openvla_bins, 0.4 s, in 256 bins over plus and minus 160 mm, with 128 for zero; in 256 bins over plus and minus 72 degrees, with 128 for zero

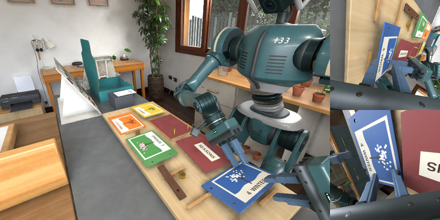R 222 153 529, 43 85 -31, -35 47 81, 30. L 247 174 393, -41 32 86, -36 -92 18, 30. Base. Camera 423, -1 -90 -43

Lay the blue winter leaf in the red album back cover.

128 128 128 128 128 128 69 125 142 148 129 126 128 70 128 128 128
